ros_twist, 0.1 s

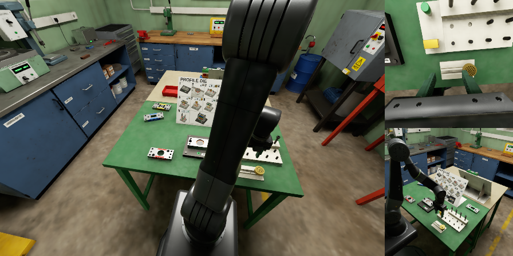R 354 -177 972, 0 1 -100, 2 -100 -1, 56. Base. Camera -89 14 1538, 70 13 -70, 18 -98 0

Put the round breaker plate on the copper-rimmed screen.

twist: {linear: {x: -0.077, y: -0.193, z: -0.081}, angular: {x: 0.00, y: 0.00, z: 0.00}}
gripper: {position: 0.056}
cmd_vel: {linear: {x: 0.000, y: 0.000}, angular: {z: 0.00}}
